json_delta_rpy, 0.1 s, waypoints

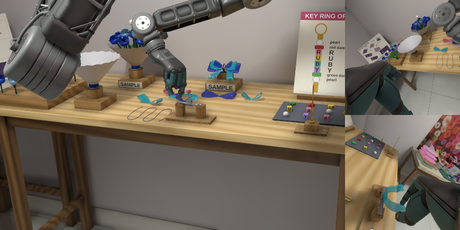R 372 -145 897, 0 1 -100, -100 2 0, 9, tips 15 30 125, 15 64 126, 7 45 62, -10 43 56. L 440 159 1065, 0 0 -100, -91 42 0, 96, tips 15 12 123, 21 -106 124, 4 -106 125, -13 -107 122. Base. Camera -611 885 1348, 65 -67 -34, -73 -68 -6

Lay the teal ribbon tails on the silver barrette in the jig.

{"right": {"position": {"x": -0.4, "y": 0.1, "z": -0.9}, "grip": 0.00, "thumb": {"thumb_x": 0.9, "thumb_y": 8.7, "thumb_z": -2.2}, "index": {"index_x": 1.2, "index_y": -8.8, "index_z": -2.2}, "middle": {"middle_x": 0.0, "middle_y": 0.0, "middle_z": -0.1}, "ring": {"ring_x": 0.0, "ring_y": -0.8, "ring_z": 0.5}}, "left": {"position": {"x": -0.1, "y": -0.7, "z": 0.1}, "rotation": {"roll": -0.1, "pitch": 0.2, "yaw": -0.2}, "thumb": {"thumb_x": -0.1, "thumb_y": 0.0, "thumb_z": 0.0}}, "base": {"forward": 0.0, "left": -0.3, "turn_left": 0.0}}
